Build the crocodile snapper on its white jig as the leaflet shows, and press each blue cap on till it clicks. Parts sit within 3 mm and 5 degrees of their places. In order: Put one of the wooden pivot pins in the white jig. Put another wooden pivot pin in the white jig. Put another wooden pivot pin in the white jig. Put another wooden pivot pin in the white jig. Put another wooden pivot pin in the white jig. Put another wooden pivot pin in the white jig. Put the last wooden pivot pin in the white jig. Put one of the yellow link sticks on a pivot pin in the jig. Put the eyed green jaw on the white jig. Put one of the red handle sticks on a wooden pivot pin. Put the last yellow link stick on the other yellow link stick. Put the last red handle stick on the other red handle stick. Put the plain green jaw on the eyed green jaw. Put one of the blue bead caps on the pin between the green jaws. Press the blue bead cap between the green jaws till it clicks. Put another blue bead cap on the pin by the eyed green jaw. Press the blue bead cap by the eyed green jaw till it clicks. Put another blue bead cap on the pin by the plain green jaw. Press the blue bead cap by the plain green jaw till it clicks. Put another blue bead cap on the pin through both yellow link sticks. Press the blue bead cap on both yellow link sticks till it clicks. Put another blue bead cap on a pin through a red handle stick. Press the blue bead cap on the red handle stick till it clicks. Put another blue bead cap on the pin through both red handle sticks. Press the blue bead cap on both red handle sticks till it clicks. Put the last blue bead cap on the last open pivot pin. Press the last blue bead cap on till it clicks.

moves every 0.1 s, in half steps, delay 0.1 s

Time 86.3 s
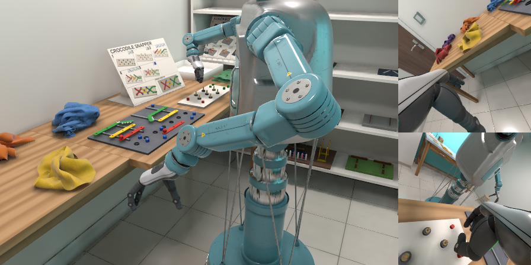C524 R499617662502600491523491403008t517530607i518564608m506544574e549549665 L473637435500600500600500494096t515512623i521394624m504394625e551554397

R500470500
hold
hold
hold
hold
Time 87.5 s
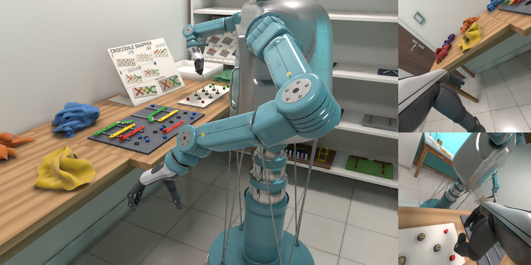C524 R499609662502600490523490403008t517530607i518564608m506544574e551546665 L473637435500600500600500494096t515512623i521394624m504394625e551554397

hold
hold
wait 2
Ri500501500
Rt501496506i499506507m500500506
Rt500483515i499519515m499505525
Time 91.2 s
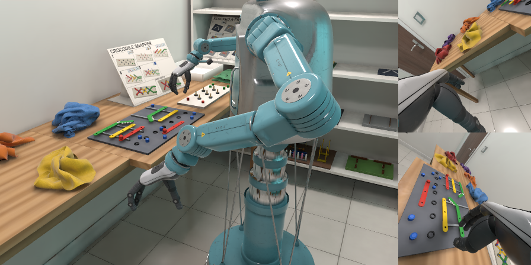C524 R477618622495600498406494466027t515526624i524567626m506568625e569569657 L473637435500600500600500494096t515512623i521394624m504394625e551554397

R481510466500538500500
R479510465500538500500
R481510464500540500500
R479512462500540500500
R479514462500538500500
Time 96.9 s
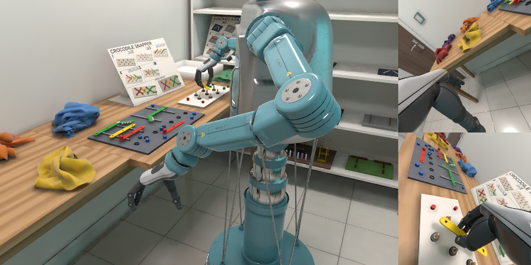C524 R508627677500600499404500472014t515531624i524559626m506561625e589569648 L473637435500600500600500494096t515512623i521394624m504394625e551554397

R508522506
hold
hold
R500500500
hold
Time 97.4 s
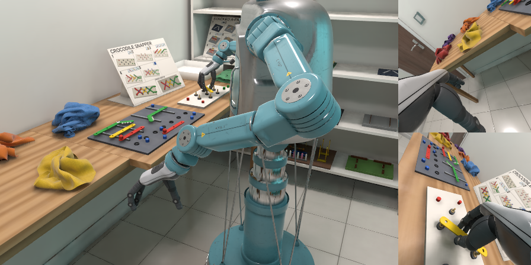C524 R510630678500600500405500470014t515531624i524559626m506561625e588570648 L473637435500600500600500494096t515512623i521394624m504394625e551554397

Rt502508498i499494498
Ri499495499
hold
hold
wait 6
R500504503493504502500
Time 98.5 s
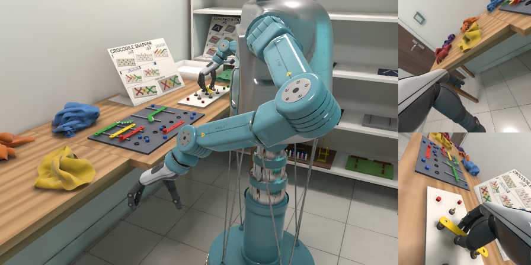C524 R510630678500600500405500470014t515531624i524559626m506561625e588570648 L473637435500600500600500494096t515512623i521394624m504394625e551554397

R500508503489508504500
R499508502492506504500
R500504500
hold
hold
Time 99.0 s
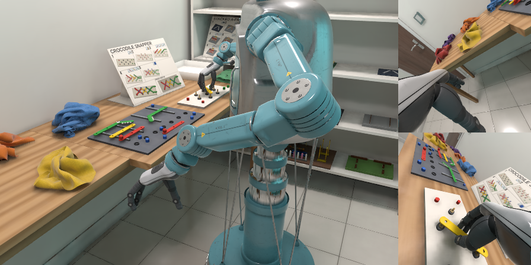C524 R510631678498600495404497474014t515531624i524559626m506561625e588572648 L473637435500600500600500494096t515512623i521394624m504394625e551554397

R500500500500502500500
hold
hold
R500504500499500502500
R500510500
R500516500
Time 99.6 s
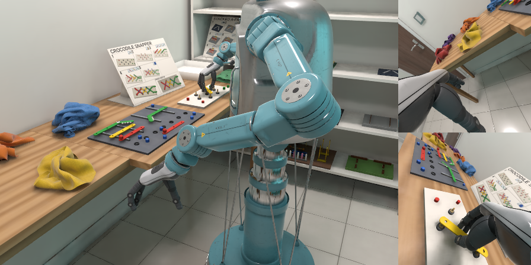C524 R509632678498600494403496475014t515531624i524559626m506561625e588572647 L473637435500600500600500494096t515512623i521394624m504394625e551554397

R500516500
R500516500
R501514498
hold
R500502500
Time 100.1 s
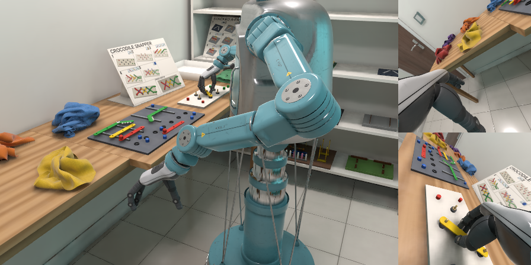C524 R510636678498600494403496475014t515531624i524559626m506561625e587574647 L473637435500600500600500494096t515512623i521394624m504394625e551554397

hold
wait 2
Rt501504499i500498499m500499499
Rt500499500i500501500m500501500
hold
Rt500498500i500502500m500502500
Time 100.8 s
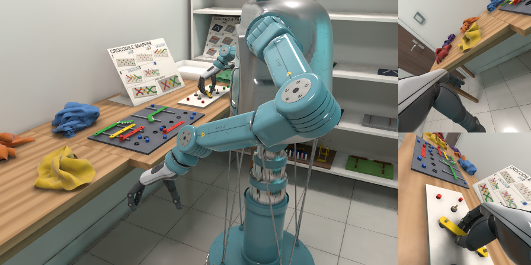C524 R510636678498600494403496475016t515530624i524561626m506562625e587574647 L473637435500600500600500494096t515512623i521394624m504394625e551554397

Rt500498500i500502500m500502500
Rt500497500i500503500m500504500
Rt500496500i499507499m500504500
Rt500498500
Rm500502500
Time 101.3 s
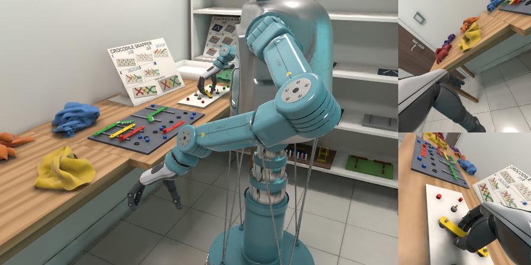C524 R510636678498600494403496475025t515526624i524566626m506566625e587574647 L473637435500600500600500494096t515512623i521394624m504394625e551554397

Ri500501500
R500492500
R500478500
R494464495
R485452483500502500500
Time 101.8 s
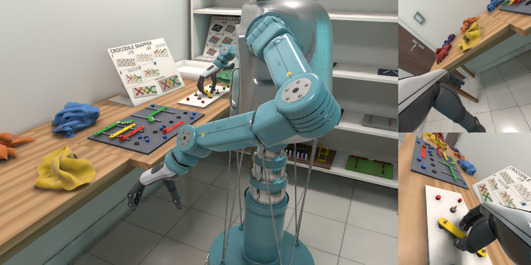C524 R509633678498600494403496475027t515526624i524568625m506568625e588573647 L473637435500600500600500494096t515512623i521394624m504394625e551554397

R466452465502506501500
R447458444503510500500
R434470429501512498500e491484514
R429480422500512500500e481488518
R426490420500514500500e471492520
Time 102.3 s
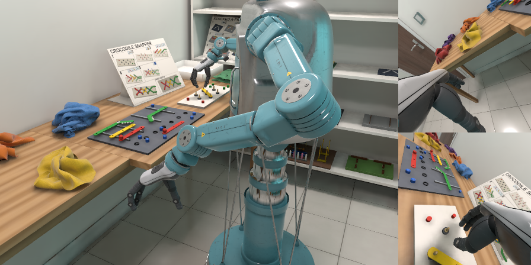C524 R497623665498600496402497482027t515526624i524568625m506568625e587569650 L473637435500600500600500494096t515512623i521394624m504394625e551554397

R425494418500516500500
R425498418500516500500
R425500418499516502500
R425500418499518502500
R426500420500518500500
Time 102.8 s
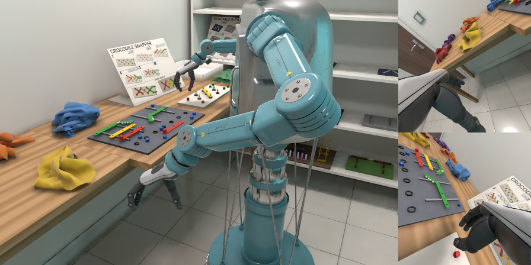C524 R478622644498600497400498495027t515526624i524568625m506568625e572570655 L473637435500600500600500494096t515512623i521394624m504394625e550554397

R425498421500518500500e411546495
R425498421500518500500e408566474
R425500418500518500500
R423498417502518501500
R423500417500518500500
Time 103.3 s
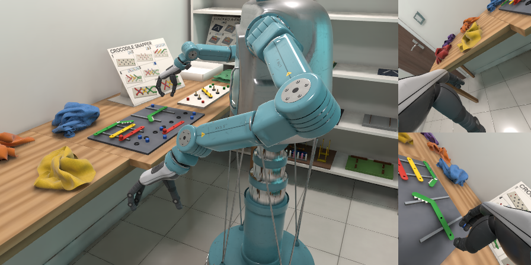C524 R460622625498600498401499511027t515526624i524568625m506568625e553582651 L473636435500600500600500494096t515512623i521394624m504394625e551554397

R425498418500518500500
R425498418501518498500
R425498418503516500500
R425500418502516501500
R425500418500516500500
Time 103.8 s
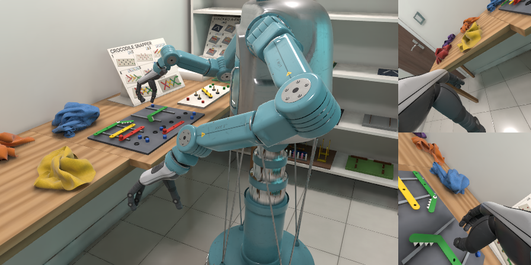C524 R438622602499600499404499528027t515526624i524568625m506568625e522596626 L473637435500600500600500494096t515512623i521394624m504394625e551554397

R425500418500516500500
R426502420500516500500
R429506422500514500500
R431512426500512500500
R439518435502510501500
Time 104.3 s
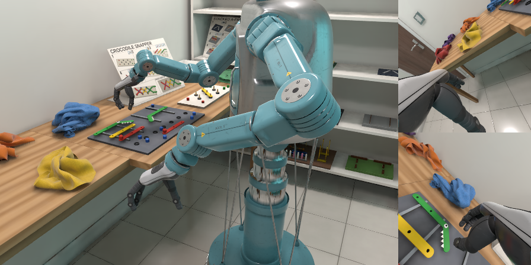C524 R419622581500600500409501541027t515526624i524568625m506568625e502591603 L473637435500600500600500494096t515512623i521394624m504394625e551554397

R450522447502508501500
R466524462
R478526477499504502500
R489522488
R495512496
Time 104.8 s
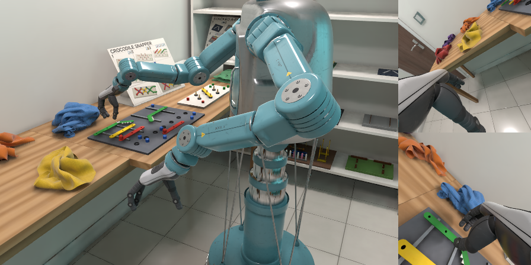C524 R409628570500600500411500547027t515526624i524568625m506568625e496587592 L473637435500600500600500494096t515512623i521394624m504394625e551554397

hold
hold
hold
R500512500
R502524501
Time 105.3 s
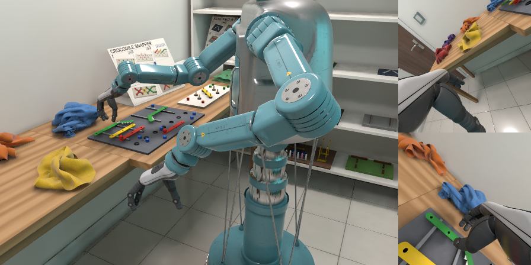C524 R409629570500600500411500547027t515526624i524568625m506568625e496587591 L473637435500600500600500494096t515512623i521394624m504394625e551554397

R502532501
R500530500
R500526500
R500518500
R500510500
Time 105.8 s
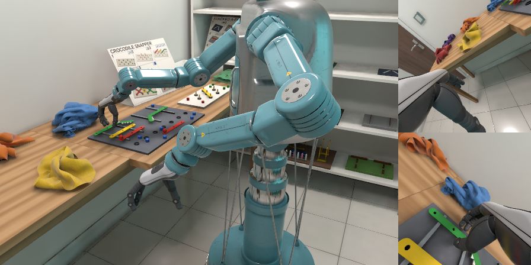C524 R409636570500600500411500547027t515526624i524568625m506568625e497588590 L473637435500600500600500494096t515512623i521394624m504394625e551554397

hold
hold
hold
Rt500505500i500495500m500496500
hold
Rt500505500i500495500m500496500
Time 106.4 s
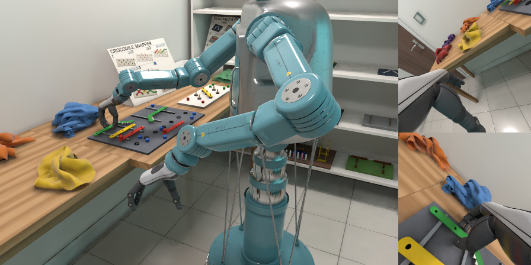C524 R409637570500600500411500546020t515529624i524565625m506565625e497588590 L473637435500600500600500494096t515512623i521394624m504394625e551554397

Rt500504500i500495500m500496500
Rt500504500i500495500m500496500
Rt500499500i500499500m500495500
Rt500503499i500498499m500500499
Rt501508498i499497499m500499499
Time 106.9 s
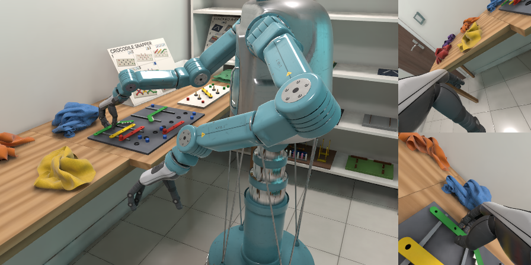C524 R409637570500600500411500547015t515530625i524561626m506561625e497588590 L473637435500600500600500494096t515512623i521394624m504394625e551554397

Rt501510497m500499499
Ri499496499m500497499
R500494500m500496499
R500482500t500507498i500495498
R502466504
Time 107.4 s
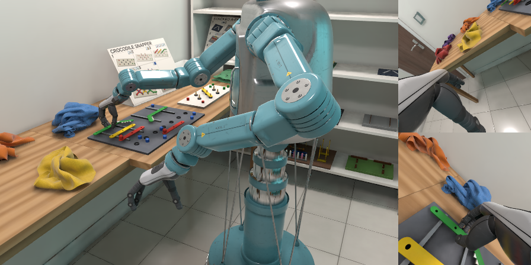C524 R409636570500600500411500547014t515533624i523562626m506562625e497588590 L473637435500600500600500494096t515512623i521394624m504394625e551554397

R507450511498498499500e498498524
R521448528498496499500e510508544
R542454552500492500500e530522565
R560468572500490500500e548530580
R567480583500488500500e558528588
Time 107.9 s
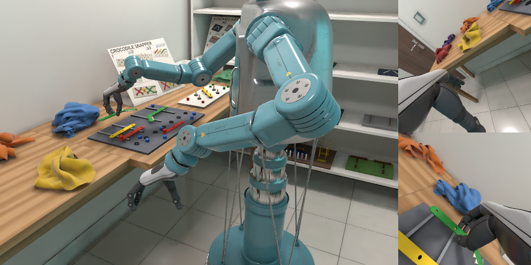C524 R417624580499600499409500542014t515532624i524561625m506562625e503591604 L473637435500600500600500494096t515512623i521394624m504394625e551554397

R570490588501488498500e564522590
R571496591500486497500
R572500589500486497500
R572502589500486500500
R572502589500484500500
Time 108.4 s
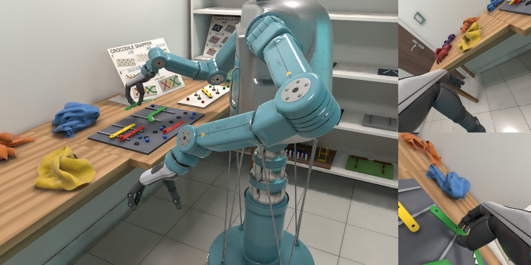C524 R435622603499600500405500531014t515532624i524561625m506562625e522595627 L473637435500600500600500494096t515512623i521394624m504394625e551554397

R571500591500484497500
R571500591500484497500
R572502589500484500500
R572502589500484500500t502507498i499496499m500496498
R570500588500484500500
